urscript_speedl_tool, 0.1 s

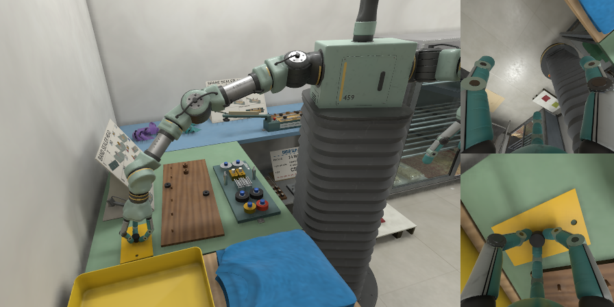R -344 650 672, -22 97 -11, 58 22 79, 21, tips 0 -18 146, 16 10 146, -15 9 146. L 530 314 541, 0 100 0, -100 0 7, 142, tips 0 82 147, 71 -41 147, -71 -41 147. Base. Camera 674, -2 46 89, 100 4 0

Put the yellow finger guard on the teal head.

speedl(in_tool([0.002, -0.013, -0.064, 0.00, 0.00, 0.00]), a=5) # right
rq_move(244) # right
set_thumb([0.000, 0.000, 0.000]) # right
set_index([0.000, 0.000, 0.000]) # right
set_middle([0.000, 0.000, 0.000]) # right
speedl(in_tool([0.000, 0.000, 0.000, 0.00, 0.00, 0.00]), a=5) # left
rq_move(0) # left
set_thumb([0.000, 0.000, 0.000]) # left
set_index([0.000, 0.000, 0.000]) # left
set_middle([0.000, 0.000, 0.000]) # left
set_base([0.000, 0.000, 0.00])
